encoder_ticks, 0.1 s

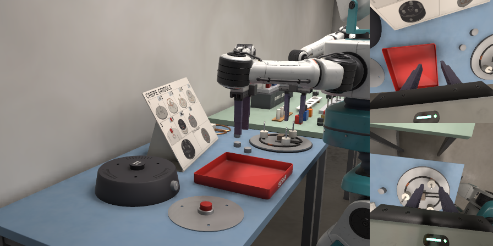R joints 112 45 -115 123 -82 74 -25, 368 -173 98, 0 0 -100, -99 -15 0, 50. L joints 96 59 -88 125 96 -94 80, 365 233 138, 0 0 -100, 24 -97 0, 62. Torso joints 332. Base. Camera -369 1374 502, 64 -73 -25, -75 -66 0
3322,2555,740,3449,1118,2891,1768,50,3140,2723,1042,3468,3144,981,2954,62,332,0,0,2048

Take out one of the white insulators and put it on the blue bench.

3289,2544,703,3445,1068,2848,1781,50,3141,2724,1042,3469,3145,981,2953,62,331,0,0,2048
